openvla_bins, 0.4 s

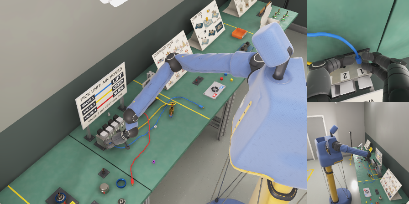R -271 266 2061, -56 37 75, -69 29 -66, 17, tips 0 -21 158, 15 18 159, -15 19 160. Camera 1699, 0 -70 -71

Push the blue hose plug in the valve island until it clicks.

133 129 126 160 131 185 28 128 128 128 128 128 128 128 128 128
